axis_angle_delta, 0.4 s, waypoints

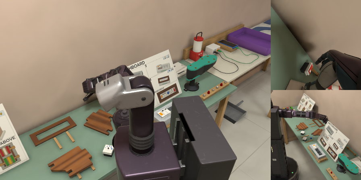R 144 -726 859, -63 -9 -77, 14 -99 0, 38, tips 13 5 104, 13 73 105, 5 37 62, -8 34 56, -17 33 50. Base. Camera 114 392 1713, -10 -79 -60, -99 15 -2

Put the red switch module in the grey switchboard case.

position: -3.9 -4.1 -2.1; rotation: -0.28 0.80 -0.53 0.6; gripper: 3.7; thumb: 0.0 0.1 0.0; index: 0.0 0.0 0.0; middle: 0.0 -0.1 0.0; ring: 0.0 0.0 0.0; little: 0.0 0.0 0.0
base: 0.0 0.0 0.0
